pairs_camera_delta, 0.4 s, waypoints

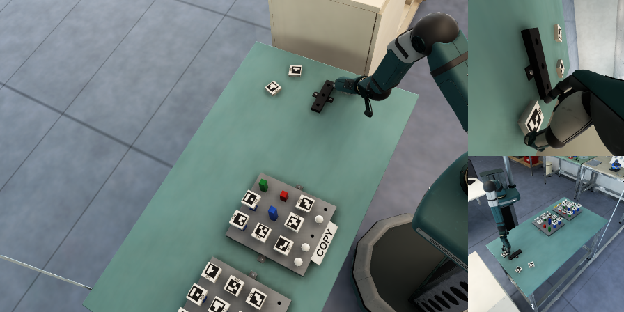R 421 -255 1525, 35 -11 93, -90 -31 30, 39, tips 15 9 124, 15 84 126, 6 43 74. Base. Camera 1322, -15 -45 -88

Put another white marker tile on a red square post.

position x=+4 y=-7 z=+4 rotation rx=+0.7 ry=+0.4 rz=-0.3 grip=-1 thumb thumb_x=+0 thumb_y=+0 thumb_z=+0 index index_x=+0 index_y=+0 index_z=+0 middle middle_x=+0 middle_y=+0 middle_z=+0
